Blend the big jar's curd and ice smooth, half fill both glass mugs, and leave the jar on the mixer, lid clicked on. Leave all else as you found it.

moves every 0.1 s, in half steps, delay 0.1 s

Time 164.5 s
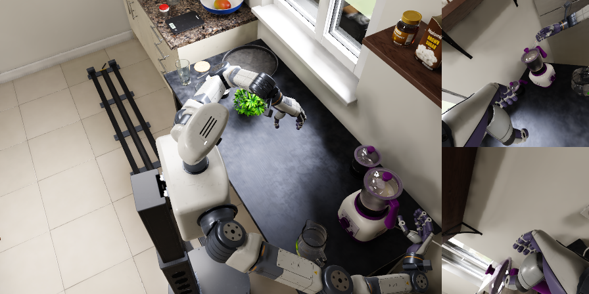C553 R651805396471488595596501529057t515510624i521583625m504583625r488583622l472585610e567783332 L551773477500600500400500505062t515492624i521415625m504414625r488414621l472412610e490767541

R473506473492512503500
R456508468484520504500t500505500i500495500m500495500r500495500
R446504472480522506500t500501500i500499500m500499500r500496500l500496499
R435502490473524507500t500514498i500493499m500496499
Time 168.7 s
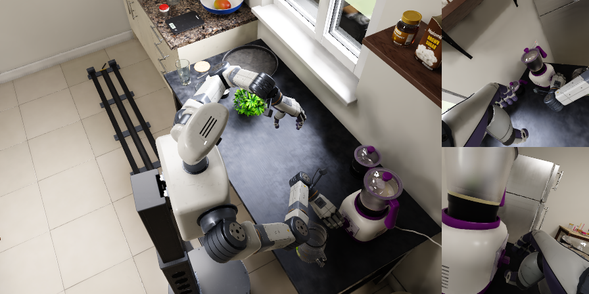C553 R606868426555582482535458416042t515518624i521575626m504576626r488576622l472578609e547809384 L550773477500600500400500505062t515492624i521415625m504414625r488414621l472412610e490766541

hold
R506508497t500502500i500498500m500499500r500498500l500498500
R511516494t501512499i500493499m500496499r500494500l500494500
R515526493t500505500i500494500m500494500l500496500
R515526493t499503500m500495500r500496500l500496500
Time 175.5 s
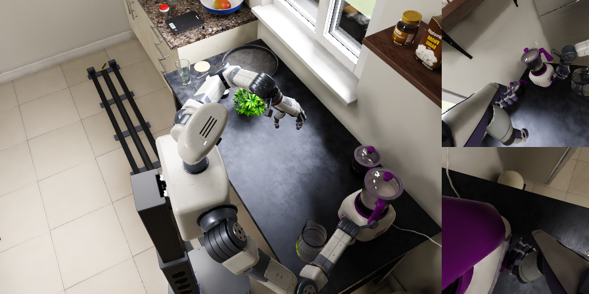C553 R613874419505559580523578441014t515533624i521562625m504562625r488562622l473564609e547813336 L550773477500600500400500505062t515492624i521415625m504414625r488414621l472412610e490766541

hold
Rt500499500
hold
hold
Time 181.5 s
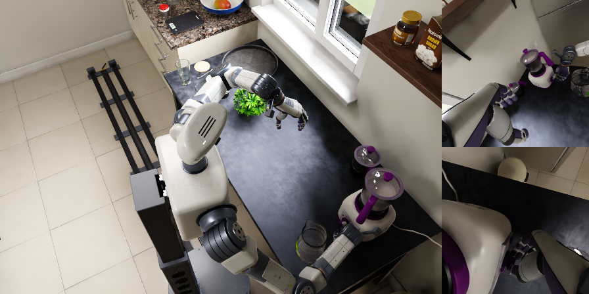C553 R613875419502550587518585451014t516532624i521562625m504562625r488562622l473564609e546814336 L555774474500600499400500508062t515492624i521415625m504414625r488414621l472412610e496768538

Rt501507498 L604516448500518497500
L605516446500520497500
L605516446499520496500
Rt501508498 L607516448499520496500
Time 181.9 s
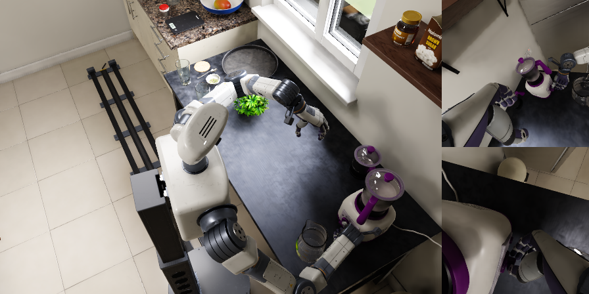C553 R613876419502550587518585451015t515532624i521562625m504562625r488562622l473564609e546814336 L572777466501600499402501519062t515492624i521415625m504414625r488414621l472412610e507770531

L607516448499518496500
L607516448500518494500
L605516446500518494500
Rt500508498 L605518446499520496500
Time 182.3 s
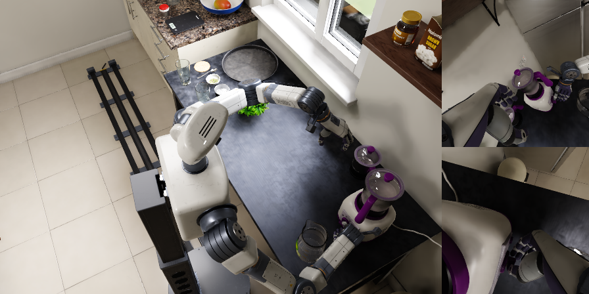C553 R613876419502550587518585451015t515532624i521562625m504562625r488562622l473564609e546814336 L595780454503600498406503533062t515492624i521415625m504414625r488414621l472412610e522771516

L605516446499520496500
L607516448499520496500
L607516448499518496500
L607518448499518496500
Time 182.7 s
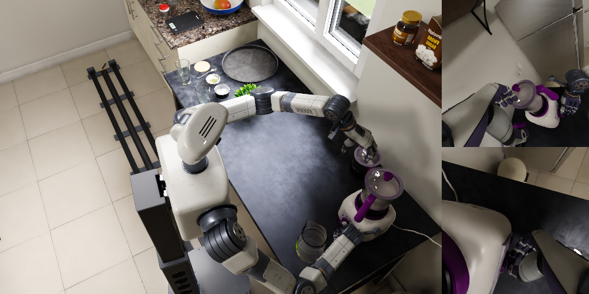C553 R613876419502550587518585451015t515532624i521562625m504562625r488562622l473564609e546814336 L615783444504600497411505546062t515492624i521415625m504414625r488414621l472412610e533768501

L601522451499516496500
L594530455499512496500
L579540465499506496500e524470420
L563550472e519470432
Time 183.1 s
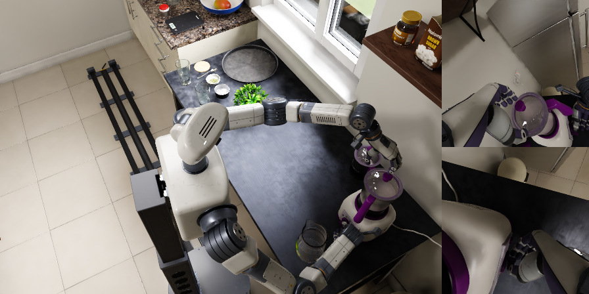C553 R614876419502550587518585451015t515532624i521562625m504562625r488562622l473564609e546814336 L631787436505600496416506554062t515492624i521415625m504414625r488414621l472412610e539764486

L541552487e511480460
L523552494e501496482
L510542501e497506500
L503534500e497512503
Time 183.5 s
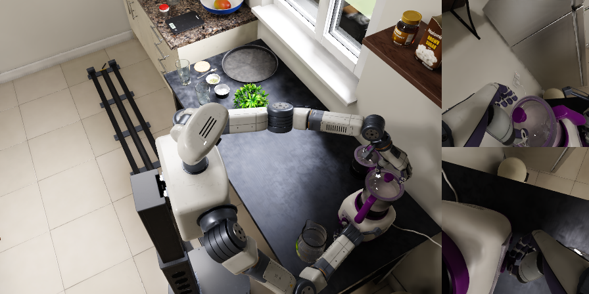C553 R614876419502550587518585451015t515532624i521562625m504562625r488562622l473564609e546814336 L640797432506600496416508554062t515492624i521415625m504414625r488414621l472412610e542760476

L500520500e499508504
Rt501507498
hold
L503502500i500506500m500505500r500505500l500502500
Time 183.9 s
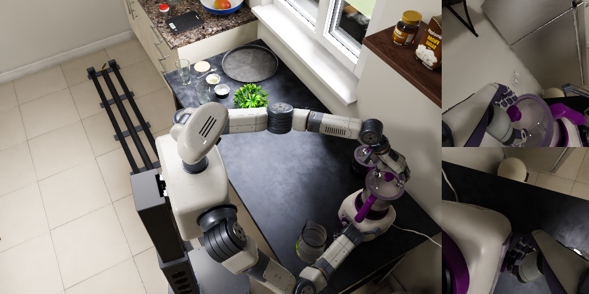C553 R614875419502550587518585451015t515532624i521562625m504562625r488562622l473564609e546814336 L640801432506600495416508554063t515493624i521415625m504414625r488414621l472412610e542762477

hold
Lt500499500i500506500m500505500r500505500l500502499
Rt500507498 Li500505500m500505500r500505500l500503499
Li500505500m500505500r500505500l500504500
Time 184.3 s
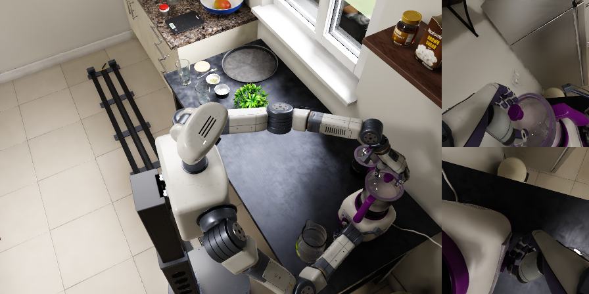C553 R613876419502550587518585451015t515532624i521562625m504562625r488562622l473564609e546814336 L640801432506600496416508554058t515493624i521420625m504419625r488419621l472415610e542762476

Li500505500m500505500r500505500l500505500
Li500504500m500505500r500505500l500505500
Li500504500m500505500r500505500l500505500
Li500504500m500505500r500505500l500505500
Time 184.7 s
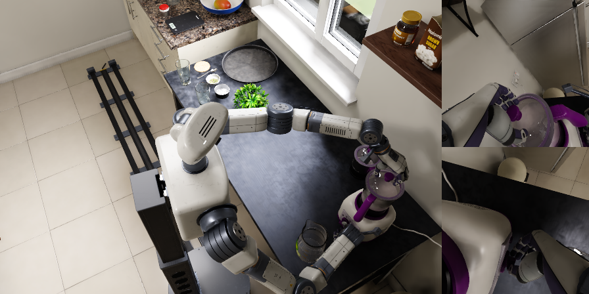C553 R613876419502550587518585451014t515532624i521562625m504562625r488562622l473564609e546814336 L640801432507600495416508554051t514493624i521426625m504426625r488425621l472421609e542762476

Li500504500m500505500r500505500l500505500
Li500504500m500505500r500505500l500505500
Li500504500m500505500r500505500l500505500
Li500504500m500506499r500505500l500505500
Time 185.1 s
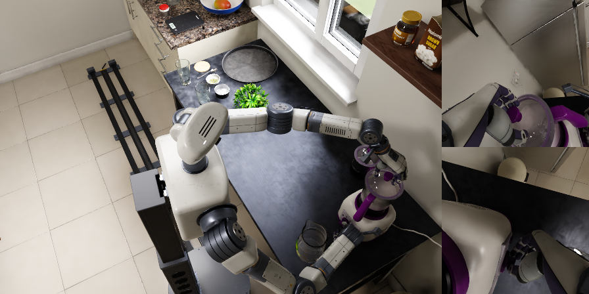C553 R613876419502550587518585451014t515532624i521562625m504562625r488562622l473564609e546814336 L640801432507600495416508554048t514494624i521431625m504431626r488432621l472427609e542762476

Li500504500m500506499r500505500l500505500
Rt500506499 Li500504500m500506499r500505500l500505500
Li500504500m500505500r500505500l500505500
Li500504500r500505500l500505500
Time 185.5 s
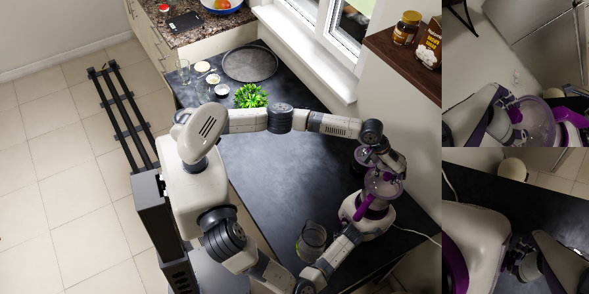C553 R613876419502550587518585451015t515532624i521562625m504562625r488562622l473564609e546814336 L640801432507600495416508554042t515493624i521436625m504437625r488438621l472433609e542761476

Li500504500m500505500r500505500l500505500
Rt500507498 Li500504500m500505500r500505500l500505500
Li500504500m500505500r500505500l500505500
Li500504500m500506499r500505500l501505500
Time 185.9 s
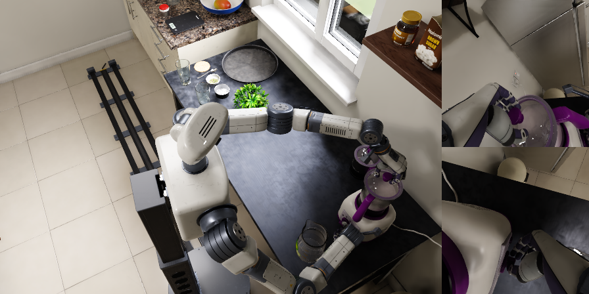C553 R614876419502550587518585451015t515532625i521562625m504562625r488562622l473564609e546814336 L641800432507600495416508554037t515492624i521441625m504440626r488444622l472440609e542761476

Li500504500m500507499l501505500
Rt499507498 Li500504500m500507499l500504500
Li500499500m501508499l500503500
Lt501484500i499504499m501504498r500501500l500503500
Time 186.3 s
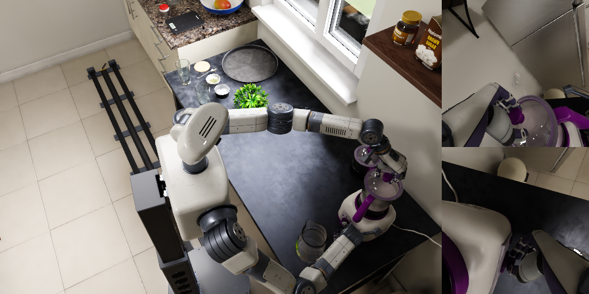C553 R614876419502550587518585451015t515532625i521562625m504562625r488562622l473564609e546814336 L641800431507600495416509554033t515492624i521445626m503442627r488449622l473446609e542761476

Lt502467494i499513494m501509495
Lt504454486i498521490m501513493r500501500
Lt504456482i498524487m501513493
Lt504460483i497526487m501513494r500502500l500501500
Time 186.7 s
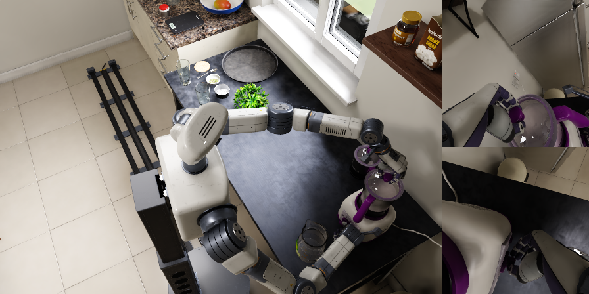C553 R613876419502550587518585451015t515532624i521562625m504562625r488562622l473564609e546814337 L641800432507600496416508554014t516474623i523444626m504447624r488450622l472449609e542761476

Li496531486m501515494r500503500l500502500
Lm500517492
Rt500507498 Li496532485
Li497534483m503513493l500501500
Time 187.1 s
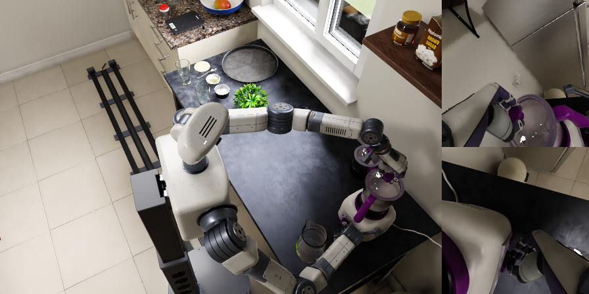C553 R614876419502550587518585451015t515532624i521562625m504562625r488562622l473564609e546814336 L641800432508600495416509554012t515473623i521443627m502449625r488453622l472450609e542761477

hold
hold
L496512499
L496514499
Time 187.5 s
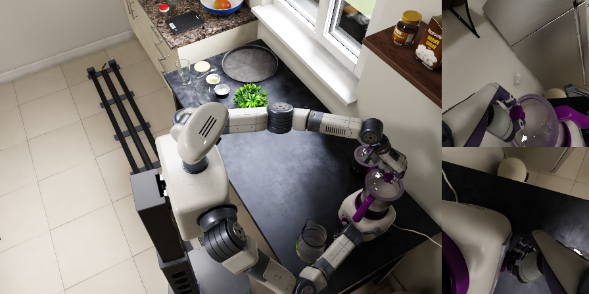C553 R614876419502550587518585451014t515532624i521562625m504562625r488562622l473564609e546814336 L641800432508600496416509554014t518474623i523443627m506448625r488453622l472451609e542761477

L496516499
hold
hold
Lt502460483i496532485
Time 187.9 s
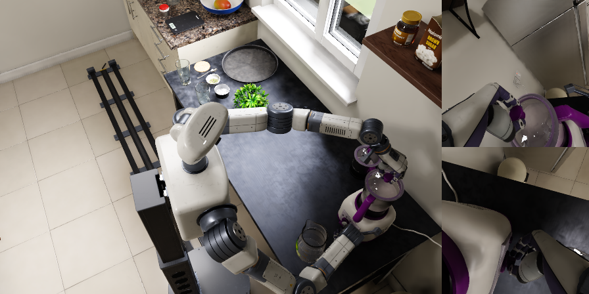C553 R614876419502550587518585451015t515532624i521562625m504562625r488562622l473564609e546814336 L641800432509600496416509554014t518474623i523443627m507448625r488453622l472451609e542761477

hold
hold
hold
hold
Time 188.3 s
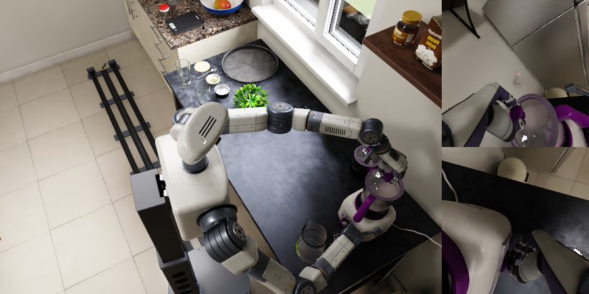C553 R614876419502550587518585451014t515532624i521562625m504562625r488562622l473564609e546814336 L641800432509600496416509554014t518474623i523442628m507448625r488453622l472451609e542761477

Rt500506499
hold
hold
hold
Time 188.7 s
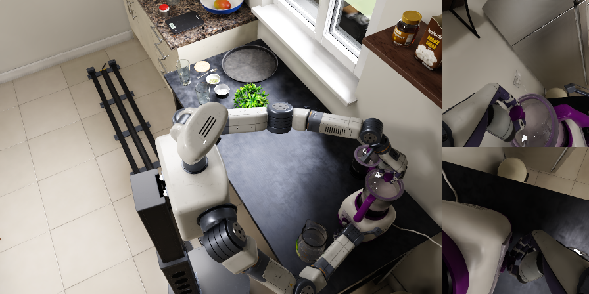C553 R614876419502550587518585450015t515532624i521562625m504562625r488562622l473564609e546814336 L641800433509600496416509554014t519474623i523442628m507448625r488453622l472451609e542761477

L497516497e501496499
L499516496497498506500e501492499
L500514497497492506500
Rt500506498 L499514496497484506500
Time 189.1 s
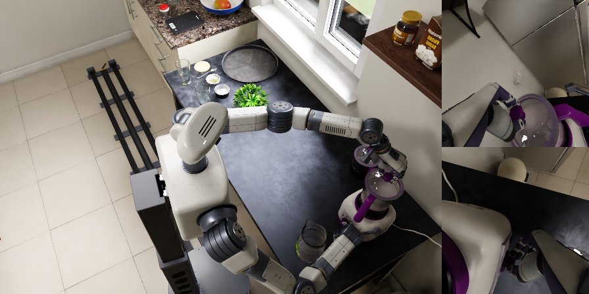C553 R614876419502550587518585450015t515532625i521562625m504562625r488562622l473564609e546814336 L641800433509600497416509553014t519474623i522442627m507448625r488453622l472451609e542759477

L499514496499480504500
L500514497499476504500
L500514497497474503500
L501514499497472503500
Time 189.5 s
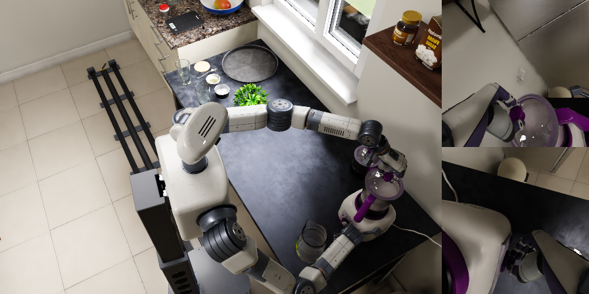C553 R613875419502550587518585450014t515532624i521562625m504562625r488562622l473564609e546814336 L641800433509600498411509544015t516475623i523443627m507447626r488453622l472451609e542759479

L501514499496470504500
Rt499505499 L503514500497470506500t508459482i496531485
L503514503499470504500
L503514503499472504500
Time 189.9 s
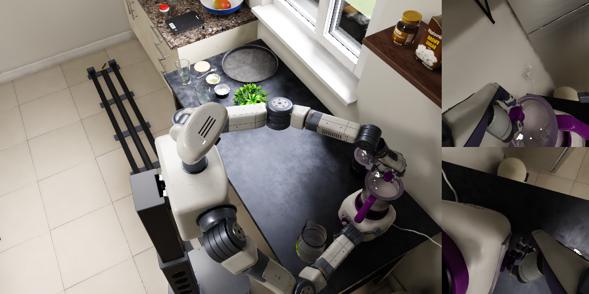C553 R613875419502550587518585450014t516532624i521562625m504562625r488562622l473564609e546814336 L641800433509600498404509528015t512475623i523444627m507446626r488453622l472451609e542759480

L501514504499472504500t511459481
L501514504499470504500
L501514504499470504500
L500514503497470503500t512459481
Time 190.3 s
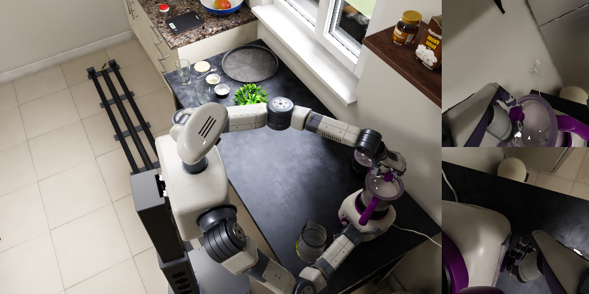C553 R613876419502550587518585450015t515532625i521562625m504562625r488562622l473564609e546814336 L642800433509600500401509512015t512475623i523444627m507446626r488453622l472451609e542757478

L500512503497470503500
L500512503497470503500t513458481m498516492
L501512501499470504500
L501512504499470504500e502494475
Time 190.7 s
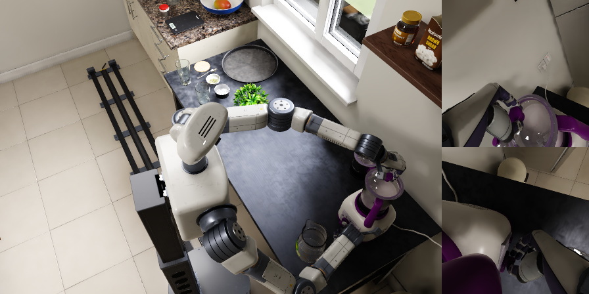C553 R613876419502550587518585450015t515532625i521562625m504562625r488562622l473564609e546814336 L641800433510600501401510494014t512475623i523444627m506447625r488453622l472451609e542757476

Rt499506498 L501512504497470503500t515459481i496531485m502512495e504494476
L501512504499470501500e504492476
Re501504496 L501512504500470503500i496532484m503508496
L501512504500470503500
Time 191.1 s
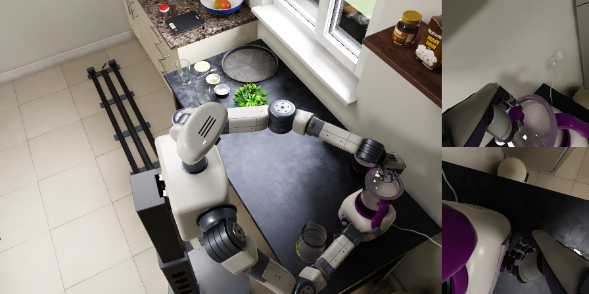C553 R613876419502550587518585450015t515532624i521562625m504562625r488562622l473564609e546814336 L641800434509600502403509477012t513474623i523443627m502451624r488453622l472451609e543755472

Rt498506498 L503512503499470501500
L500512503499470501500
L500512503499470501500t512459481m501510495
L501512501499472501500
